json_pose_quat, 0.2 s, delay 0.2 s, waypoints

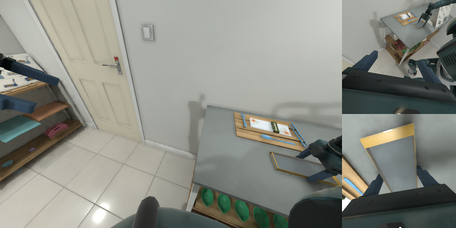R 269 -618 17, 8 15 -99, -87 49 1, 87. L 376 219 384, 18 -78 -60, -98 -21 -2, 110. Base. Head -9 37. Camera 115 -14 489, 79 -13 -60, -16 -99 0
{"right": {"position": [0.269, -0.618, 0.017], "rotation": [0.072, -0.505, 0.859, 0.047], "gripper": 0.087}, "left": {"position": [0.376, 0.219, 0.384], "rotation": [0.273, 0.694, -0.565, 0.354], "gripper": 0.110}, "base": [0.000, 0.000, 0.000], "head": [-0.162, 0.647]}

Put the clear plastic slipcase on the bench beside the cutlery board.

{"right": {"position": [0.269, -0.619, 0.015], "gripper": 0.078}}
